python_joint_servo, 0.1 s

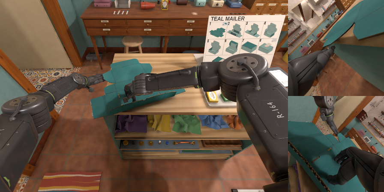R joints 88 11 -116 84 51 -39 67, 560 66 845, 3 1 -100, 84 54 3, 45, tips 12 11 104, 17 69 106, 3 68 105, -10 68 103, -23 71 92. L joints 66 27 -92 30 125 -24 -45, 707 279 767, 15 -6 -99, -92 36 -16, 24, tips 47 -87 62, 23 -120 82, 3 -129 85, -15 -121 82, -33 -101 74. Torso joints 710. Base. Head 0 50. Camera 128 0 1376, 64 0 -77, 0 -100 0
right.servo_j([1.541, 0.183, -2.027, 1.458, 0.895, -0.688, 1.163])
right.gripper.move(0.045)
right.move_thumb(0.012, 0.011, 0.104)
right.move_index(0.017, 0.069, 0.106)
right.move_middle(0.003, 0.068, 0.105)
right.move_ring(-0.010, 0.068, 0.103)
right.move_little(-0.023, 0.071, 0.092)
left.servo_j([1.147, 0.466, -1.614, 0.519, 2.181, -0.412, -0.779])
left.gripper.move(0.024)
left.move_thumb(0.047, -0.087, 0.062)
left.move_index(0.023, -0.120, 0.082)
left.move_middle(0.003, -0.129, 0.085)
left.move_ring(-0.015, -0.121, 0.082)
left.move_little(-0.033, -0.101, 0.074)
torso.move(0.710)
base.move(0.000, 0.000, 0.000)
head.move(-0.001, 0.872)

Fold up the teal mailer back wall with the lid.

right.servo_j([1.521, 0.180, -2.032, 1.444, 0.867, -0.677, 1.175])
right.move_thumb(0.013, 0.010, 0.104)
right.move_middle(0.003, 0.068, 0.106)
right.move_little(-0.024, 0.071, 0.092)
left.servo_j([1.146, 0.446, -1.601, 0.485, 2.187, -0.424, -0.798])
left.gripper.move(0.025)
left.move_index(0.023, -0.121, 0.082)
left.move_little(-0.033, -0.102, 0.072)
torso.move(0.709)
